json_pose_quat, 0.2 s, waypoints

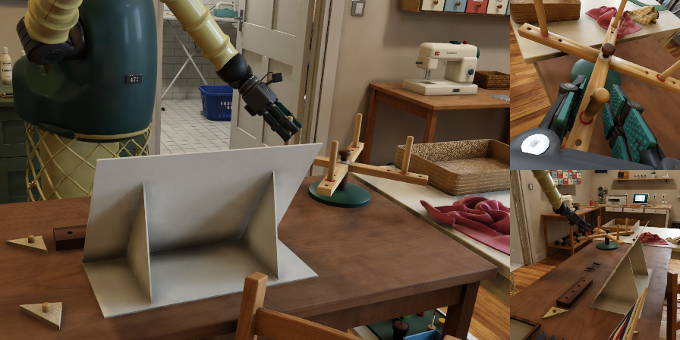R 735 138 161, 68 37 -64, 48 -88 0, 34. Camera 1692 -1020 567, -64 69 -33, 71 70 8
{"arm": {"position": [0.735, 0.138, 0.161], "rotation": [0.105, -0.877, -0.224, -0.413], "gripper": 0.034}}

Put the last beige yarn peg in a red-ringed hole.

{"arm": {"position": [0.718, 0.129, 0.173], "rotation": [0.103, -0.877, -0.223, -0.413]}}
